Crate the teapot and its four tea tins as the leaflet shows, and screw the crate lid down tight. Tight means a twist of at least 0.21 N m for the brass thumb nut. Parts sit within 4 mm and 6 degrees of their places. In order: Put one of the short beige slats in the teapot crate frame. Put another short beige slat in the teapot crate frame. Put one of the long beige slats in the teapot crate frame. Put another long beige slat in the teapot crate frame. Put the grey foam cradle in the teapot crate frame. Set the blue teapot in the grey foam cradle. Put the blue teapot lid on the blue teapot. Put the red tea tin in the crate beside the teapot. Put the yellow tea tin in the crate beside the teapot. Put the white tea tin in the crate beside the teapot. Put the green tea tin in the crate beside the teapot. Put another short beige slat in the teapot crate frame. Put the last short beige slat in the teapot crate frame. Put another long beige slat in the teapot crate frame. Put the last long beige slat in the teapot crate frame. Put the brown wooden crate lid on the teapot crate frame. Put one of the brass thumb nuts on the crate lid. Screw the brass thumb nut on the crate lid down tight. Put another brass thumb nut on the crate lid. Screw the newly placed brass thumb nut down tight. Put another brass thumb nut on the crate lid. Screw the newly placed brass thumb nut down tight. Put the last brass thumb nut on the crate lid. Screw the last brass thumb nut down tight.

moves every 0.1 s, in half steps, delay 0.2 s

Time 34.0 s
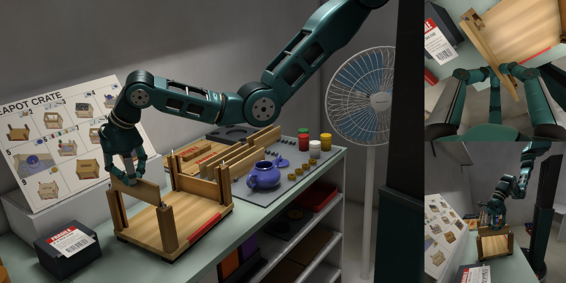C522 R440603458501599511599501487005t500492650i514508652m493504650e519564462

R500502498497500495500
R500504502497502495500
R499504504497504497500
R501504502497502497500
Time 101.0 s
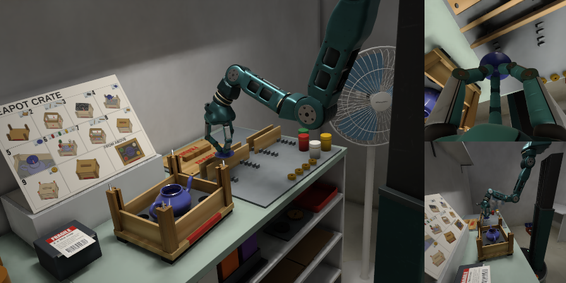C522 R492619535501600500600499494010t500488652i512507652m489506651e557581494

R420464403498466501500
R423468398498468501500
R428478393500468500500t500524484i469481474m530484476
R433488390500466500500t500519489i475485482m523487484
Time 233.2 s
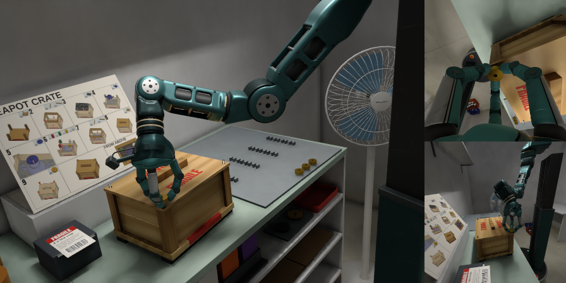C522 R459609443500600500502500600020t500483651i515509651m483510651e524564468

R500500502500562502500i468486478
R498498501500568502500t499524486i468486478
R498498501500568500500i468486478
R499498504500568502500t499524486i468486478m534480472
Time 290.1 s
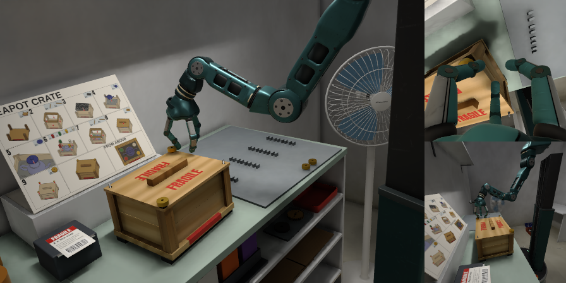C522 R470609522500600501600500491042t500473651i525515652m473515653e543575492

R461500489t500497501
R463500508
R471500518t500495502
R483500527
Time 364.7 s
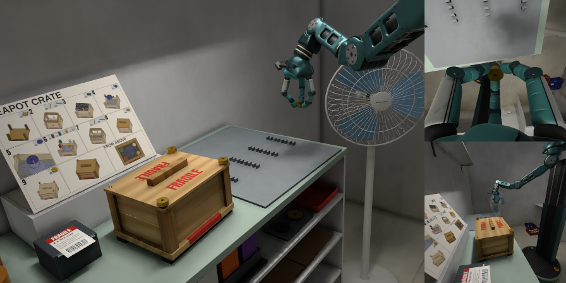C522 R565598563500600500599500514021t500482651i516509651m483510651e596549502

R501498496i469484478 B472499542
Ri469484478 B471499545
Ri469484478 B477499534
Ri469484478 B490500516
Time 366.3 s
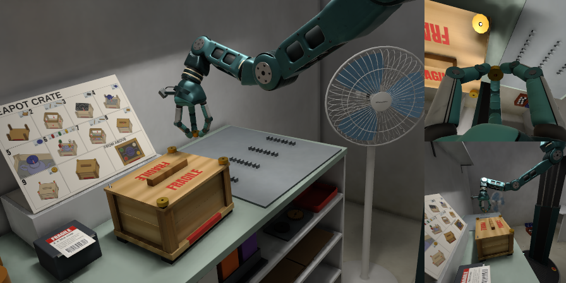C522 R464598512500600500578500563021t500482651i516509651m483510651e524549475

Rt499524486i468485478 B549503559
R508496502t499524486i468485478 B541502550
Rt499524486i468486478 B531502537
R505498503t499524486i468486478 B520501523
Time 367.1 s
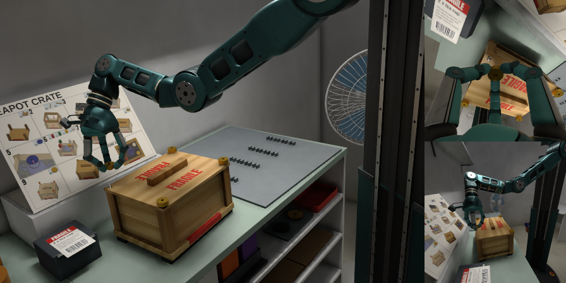C522 R423598477500600500563499578021t500482651i516509651m483510651e488548454

Rt499524486i468486478
Rt499524486i468486478
Rt499523486i468486478m534480472
Rt499523486i468486478
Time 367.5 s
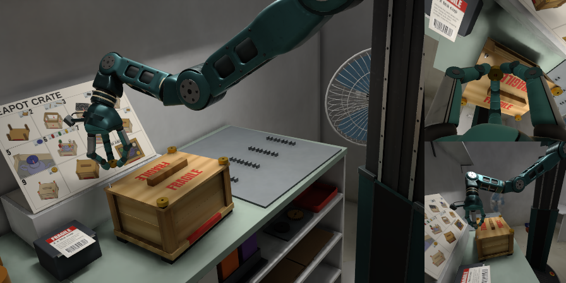C522 R423598478500600500563500578021t500482651i516509651m483510651e489548455

Rt499524486i468486478
R504498501t499523486i468486478m533481472
Rt499523486i468486478
R496496493t499523486i468486478 B500500500
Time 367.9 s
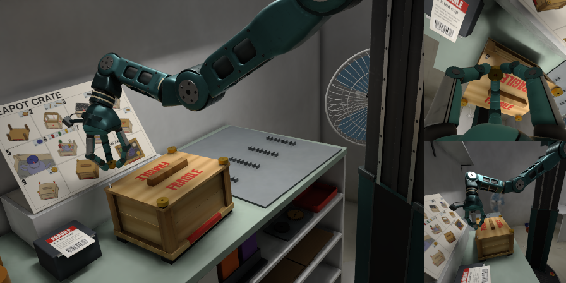C522 R424598478500600500563500578021t500482651i516509651m483510651e489548455

R486488480500498500500t499523486i468486478m533481473
R483488476500496500500t499523486i468486478
R488502481t499523486i468486478
R494512488500498500500t499523486i468486478
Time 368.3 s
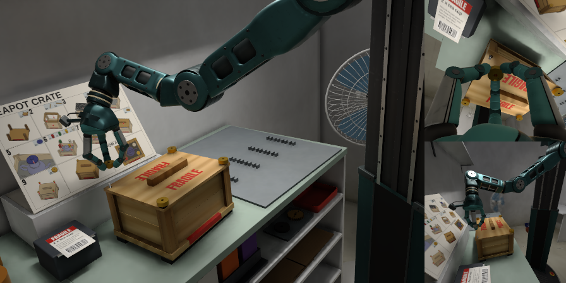C522 R421596475500600500561500579021t500482651i516509651m483510651e487548453

R497508495t499523486i468486478
R498502500t499523486i468486478
Rt499523486i468486478
Rt499523486i468486478
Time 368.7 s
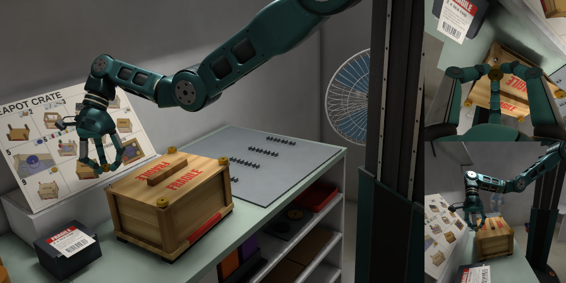C522 R420598473500600500561500579021t500482651i516509651m483510651e487548452

R500510500t499523486i468486478
R498530500t499523487i468486479
R499542498t499523487i468486479
R499534498t499523487i468486479
R500522500t499523486i468486478
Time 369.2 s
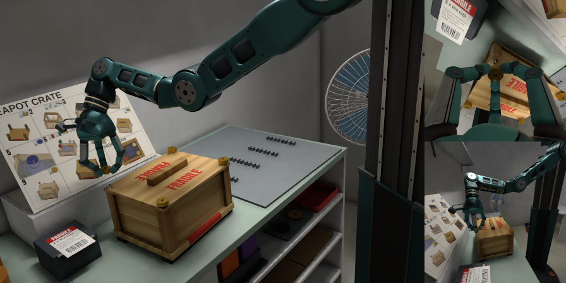C522 R420602473500600500561500579021t500482651i516509651m483510651e487548452

R500512502t499523487i468486479
R498506501t499523487i468487479
R498502500t499523487i468487479
R501500496t499523487i468487479
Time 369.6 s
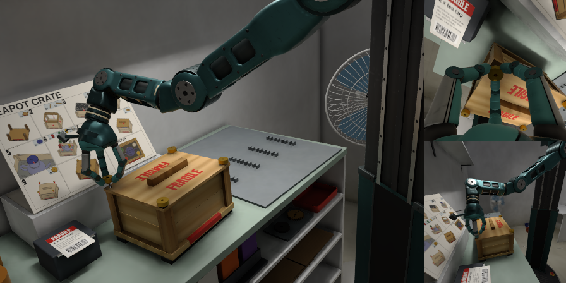C522 R420607473500600500561500579021t500482651i516509651m483510651e487548452

Rt499523487i468487479
R502500499t499523487i468487479
R504500501498500500500t499523487i468487479
Rt499523487i468487479
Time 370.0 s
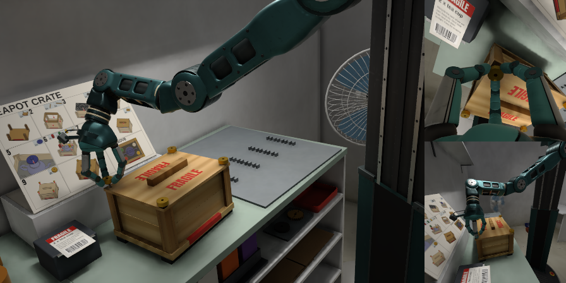C522 R420607473500600500561500579021t500482651i516509651m483510651e487548452

R501500502t499523487i468487479
Rt499523487i468487479
R498500501t499523487i468487479
Rt499523487i468487479
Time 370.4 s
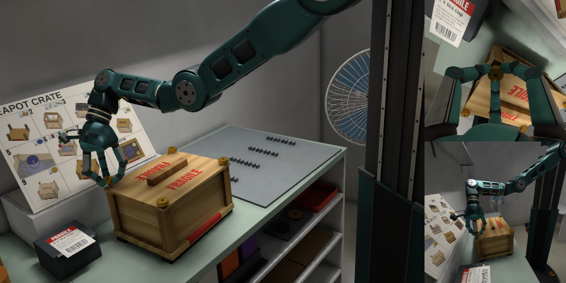C522 R420607473500600499561501579021t500482651i516509651m483510651e487548453

R498500500t499523487i468487479
R498502500t499523487i468487479
R500506498t499523487i468487479
R500510498t499523487i468487479
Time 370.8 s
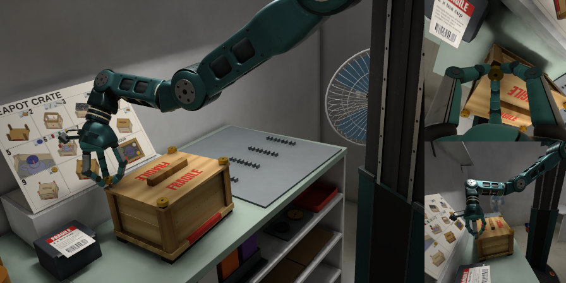C522 R420607473500600499561501579021t500482651i516509651m483510651e486547453

R500512498t499523487i468487479
R500512498500512500500t499523487i468487479
R500512500500540500500t499523487i468487479
R500512500500560498500t499523487i468487479
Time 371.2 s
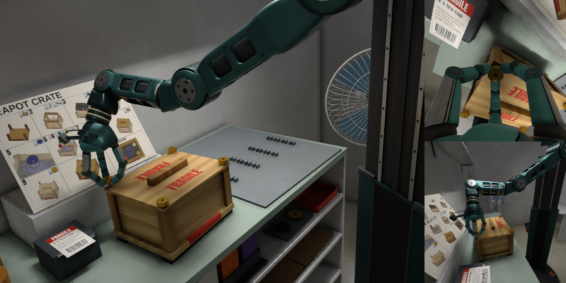C522 R420607473500600500561501579021t500482651i516509651m483510650e487548452

R502512499499568498500t499523487i468487479
R502512499498570500500t499523487i468487479
R502512499500570500500t499523487i468487479
R502512499500570498500t499523487i468487479
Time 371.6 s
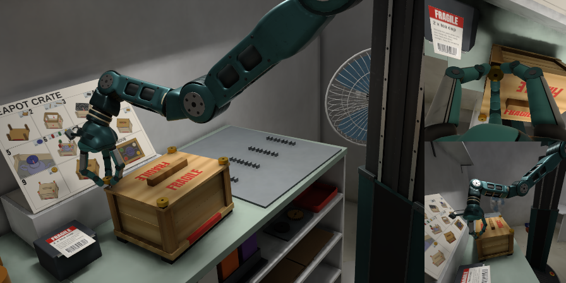C522 R420607474500600499588501547021t500482651i516509651m483510650e492557448

R502512499500570498500t499523487i468487479
R500512498500558500500t499523487i468487479
R500512498500532500500t499523487i468487479
Rt499523487i468487479
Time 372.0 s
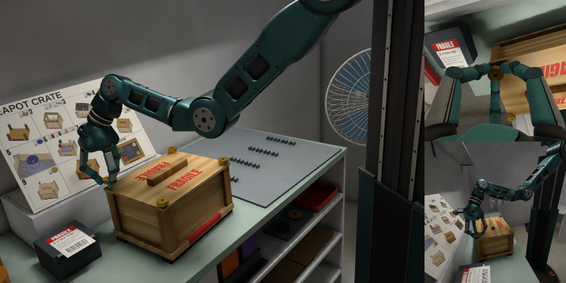C522 R420607474499600500600501500021t500482651i516509651m483510650e495562443

Rt499523487i468487479
Rt499523487i468487479
R500506498t499522487i468487479
R500490498t499522487i468487479
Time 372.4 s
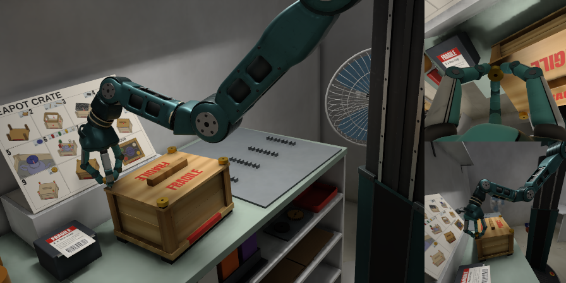C522 R420607474499600500600501491021t500482651i516509651m483510650e495563442

R500482500500494498500t499523487i468487479
R498480501500480500500t499523487i468487479
R500486500500470500500t499523487i468487479
R502488500500466500500t499523487i468487479
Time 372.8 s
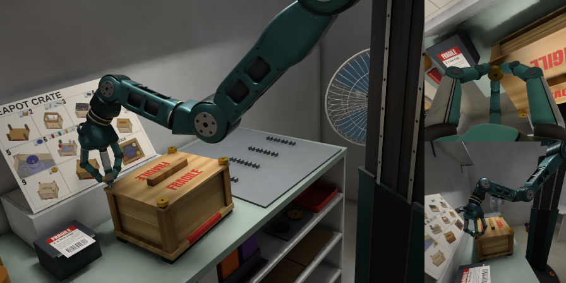C522 R420605474500600500600500495021t500482651i516509651m483510650e495562443

R502490500500464500500t499523487i468487479
R500492500498462500500t499523487i468487479
R498492500498462500500t499523487i468487479
R500490500500464500500t499523487i468487479
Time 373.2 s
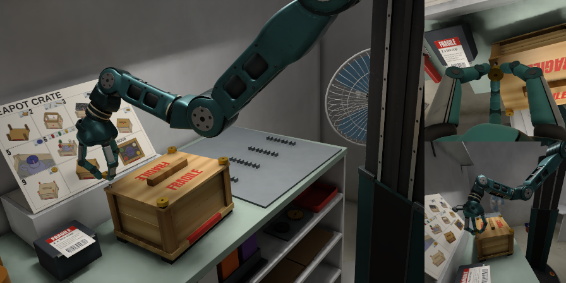C522 R420603474500600500598500520021t500482651i516509651m483510650e493559446

R500490500500464502500t499523487i468487479
R502490500500464502500t499523487i468487479
R502490500500464500500t499523487i468487479
R500490500500464500500t499523487i468488479
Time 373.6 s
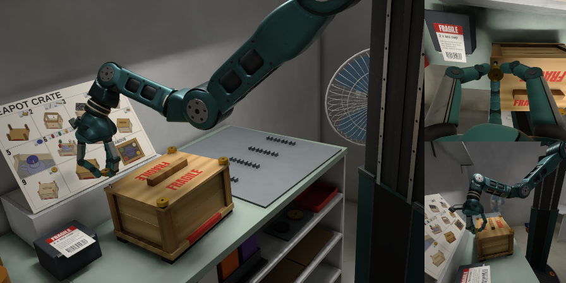C522 R420601474499600499589501546021t500482651i516509651m483510650e491556449

R500492500498464500500t499523487i468488479
R500490500498464500500t499523487i468488479
R500490500500466500500t499523487i468488479
R500492500500474500500t499523487i468488479m533481474
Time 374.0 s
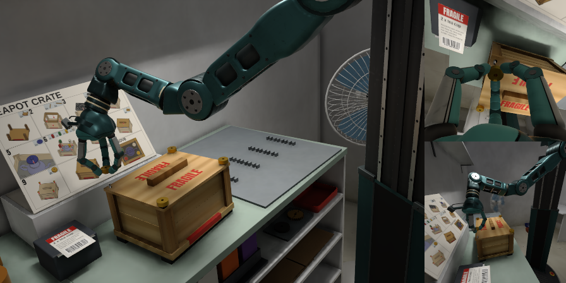C522 R420599474500600499574501568021t500482651i516509651m483510650e488550452

R500496498500482500500t499523487i468488479
Rt499523487i468488479
Rt499523487i468488479
R500498500t499522487i468488479
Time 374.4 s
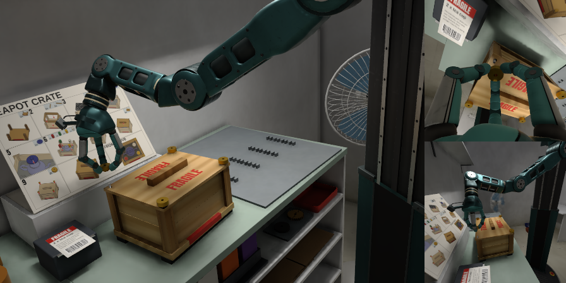C522 R420598474499600499561501579021t500482651i516509651m483510650e487547453

Rt499522487i468488479
R502510500t499523487i468488479
R503534497501500504500t499523487i468488479
R503546495503500507500t499523487i468488479
R501538496t499522487i468488479
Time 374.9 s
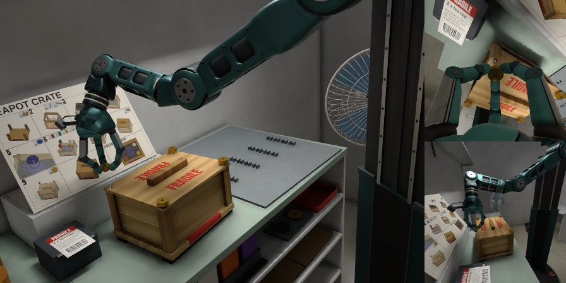C522 R420599474499600499561501579021t500482651i516509651m483510650e487549453

R498522500t499522487i468488479
R498512501t499522487i468488479
R498506501t499522487i468488478
R498502500t499522487i468488478
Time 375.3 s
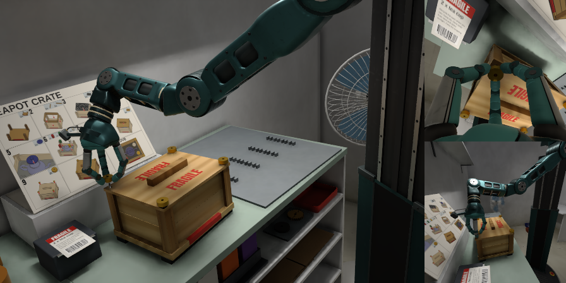C522 R420607473496600500561502579021t500482651i516509651m483510650e489551452

R501500496t499522487i468488479
R503500497t499522487i468488479
R505500497t499522487i468488479
R504500499t499522487i468488478
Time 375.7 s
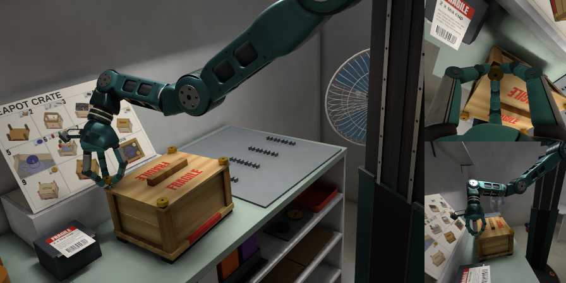C522 R420607473496600500561502579021t500482651i516509651m484510650e489551452

Rt499522487i468488478
R501500504t499522487i468488478
Rt499522487i468488479
R499500504t499522487i468488479
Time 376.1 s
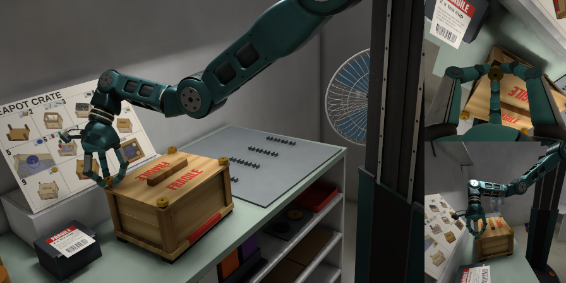C522 R421607473496600500561502579021t500482651i516509651m484510650e489551452

R498500501t499523487i468488479
R496500501t499523487i468488479
R496504499t499522487i468488478
R500508500t499522487i468488478
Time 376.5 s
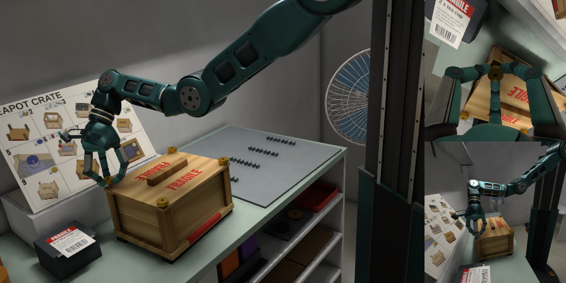C522 R420607473496600500561502579021t500482651i516509651m483510650e489551452

R500510498t499522488i468488479
R500512500t499522487i468488479
R500514500500512498500t499522487i468488479
R498504501500538500500t499522487i468488479
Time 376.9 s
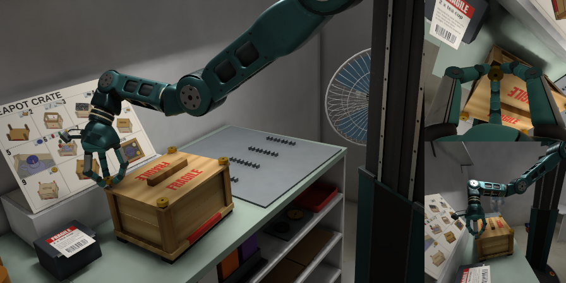C522 R420608473496600501561502579021t500482651i516509651m483510650e489551452

R500500502500560500500t499522487i468488479
R500500502500570502500t499522487i468488479
R500500502501570502500t499523487i468488479
R500500502502568500500t499523487i468488479
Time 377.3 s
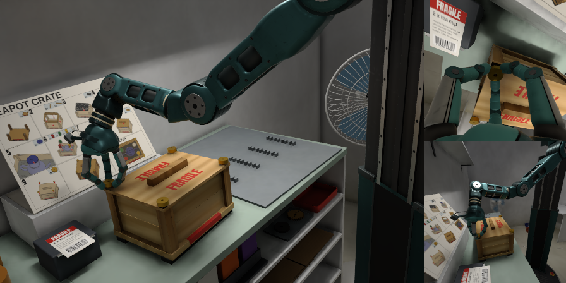C522 R420609473497600501582502558021t500482651i516509651m483510650e493558448

R500500502502568500500t499522487i468488479
R500500502500568500500t499522487i468488479
R500500502500556502500t499522487i468488479
R500500502502530500500t499522487i468488479
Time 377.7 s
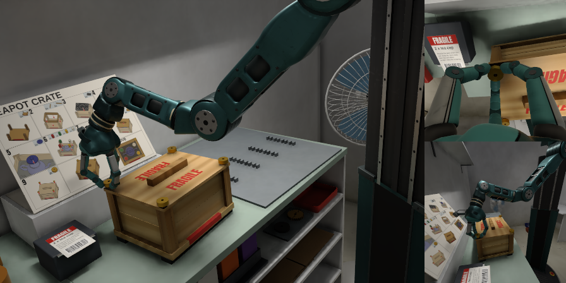C522 R420609473498600503599502511021t500482650i516509651m483510650e496564442

Rt499522487i468488479
Rt499522487i468489479
R500500502500500500500t499522487i468489479
Rt499522487i468489479
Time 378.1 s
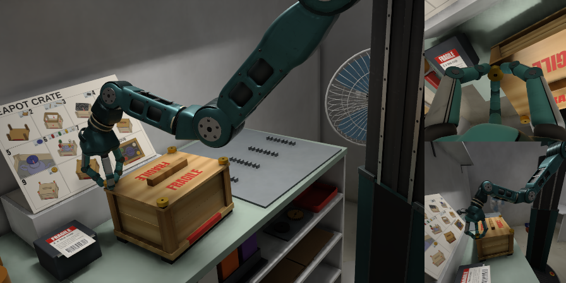C522 R420609473498600503600502491021t500482650i516509651m483510650e497565441

Rt499522487i468489479
Rt499513494i481493490m520488488
Rt500501499i498499499m502499499
Rt500499500i501500500m499500500
Rt500499500i501501500
Rt500498500i501501500m499500500
Rt500498500i502501500m499500500
Rt500492500i507504500m495503500
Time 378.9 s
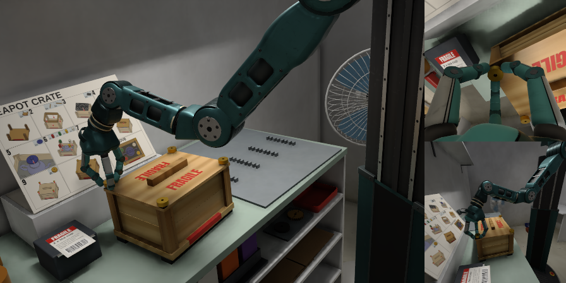C522 R420609474498600504600502491027t500479651i518510652m480511651e496565441

Rt500492501i507504501m493504501
hold
Rt500497501i503502501m497502501
R509498498498500500500
R523496497495500497500
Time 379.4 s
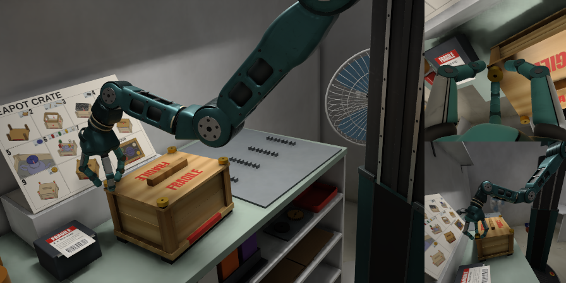C522 R420609474498600503600502491042t500471652i525514652m474515652e497565441

R528496496495500497500
R517498498
hold
R504500499499500498500
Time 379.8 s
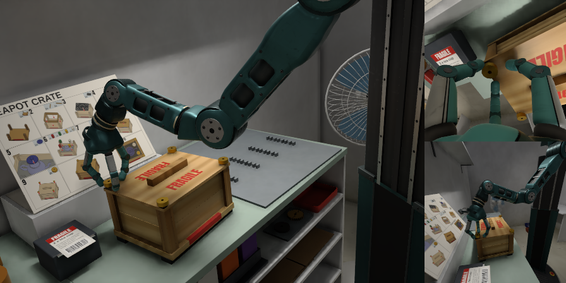C522 R424608473499600501600501491046t500467653i526515653m474515652e499566441

Rt500505499
Rt500506499
R505500503
R507502514t500507498
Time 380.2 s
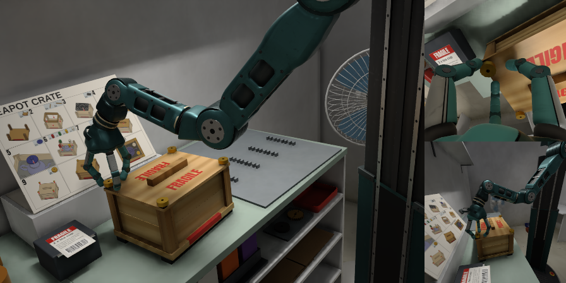C522 R424608473500600500600500491046t500466653i526515653m474515652e498566441

R515502522t500508498
R526500522t500508498
R534500514t500509498
R539500499
